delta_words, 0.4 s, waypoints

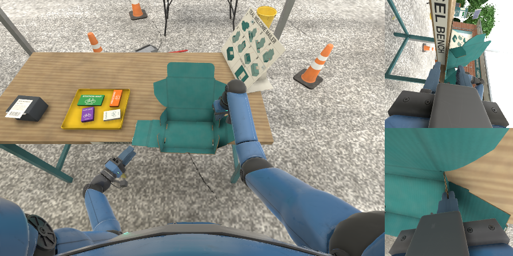R 124 735 533, -17 98 13, 96 14 24, 2. L -285 799 381, 55 5 84, 7 -100 1, 36. Base. Head 0 57. Camera 1609, 0 84 54, 100 0 0

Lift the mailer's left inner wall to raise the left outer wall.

R right 0 tipaway 0 close 2 L left 6 down 9 near 1 ccw 3 tipright 4 B500500500
